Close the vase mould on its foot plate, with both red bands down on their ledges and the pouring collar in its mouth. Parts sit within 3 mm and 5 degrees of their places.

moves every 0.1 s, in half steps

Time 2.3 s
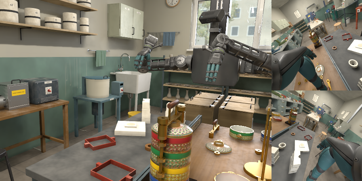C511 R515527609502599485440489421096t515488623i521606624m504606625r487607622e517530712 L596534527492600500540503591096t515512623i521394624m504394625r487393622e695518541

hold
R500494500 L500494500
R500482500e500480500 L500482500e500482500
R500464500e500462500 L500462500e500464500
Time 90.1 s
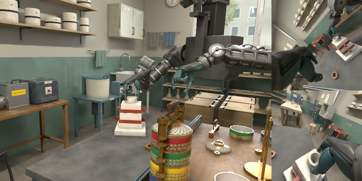C511 R496562533504597477410494457033t515513624i515576625m507545563r490543556e517559637 L552541491472594479596528495024t515480625i515427625m506456574r490460566e674511472

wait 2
R500500500
hold
Rt501510499i501491499
R500498500t499500500i500499500
Rt500498500i500502500
R500498500t500496500i500504500
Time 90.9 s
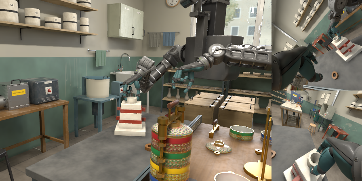C511 R496562533504597477410494457035t515511624i515577625m507545563r490543556e518559637 L552541491472594479596528495024t515480625i515427625m506456574r490460566e674511472

R500488500t500491500i500512500m500499503r500499502
R498472502t500485500i500517500m500499506r500499505
R499452508t500491500i500513500r500499505
R499432516m500500506r500499506
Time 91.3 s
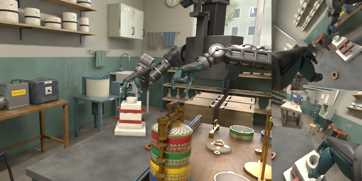C511 R496557534504597476410494457055t515498624i515593626m507544568r490542560e516558636 L552541491472594479596528495024t515480625i515427625m506456574r490460566e674511472

R503424534m500500506r500499505
R507430554r500499504
R512448573r500499503e484490542
R516466587
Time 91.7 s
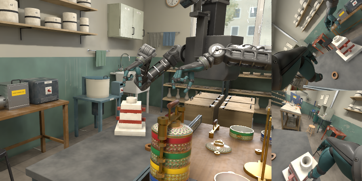C511 R497544543504597476410493457055t515499624i515594626m507544573r490540565e513555638 L552541491472594479596528495024t515480625i515427625m506456574r490460566e674511472

R516478593m500500501r500500501
R518484593
R517486583
R512488569e499496558
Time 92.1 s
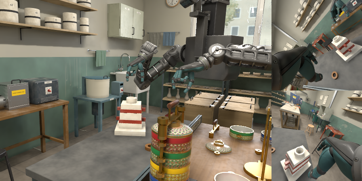C511 R501540562504597476410493457055t515499624i515594626m507544574r490540566e513556652 L552541491472594479596528495024t515480625i515427625m506456574r490460566e674511472

R508492545e494488547
R502496522e494490525
hold
hold
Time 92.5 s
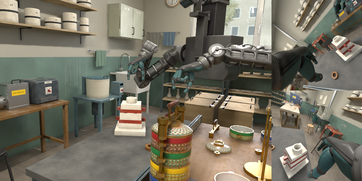C511 R502539568504597476410493457055t515499624i515594626m507544574r490540566e513554658 L552541491472594479596528495024t515480625i515427625m506456574r490460566e674511472

hold
R500500500
hold
hold
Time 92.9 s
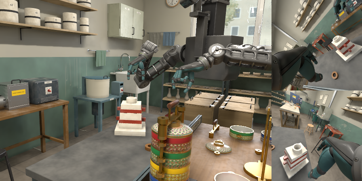C511 R502539568504597477410494457055t515499624i515594626m507544574r490540566e512554658 L552541491472594479596528495024t515480625i515427625m506456574r490460566e674511472

hold
hold
hold
hold
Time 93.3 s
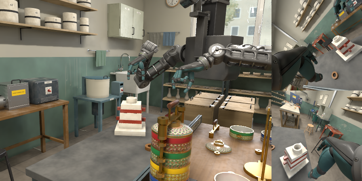C511 R502539568504597477410494457055t515499624i515594626m507544574r490540566e512554658 L552541491472594479596528495024t515480625i515427625m506456574r490460566e674511472

done
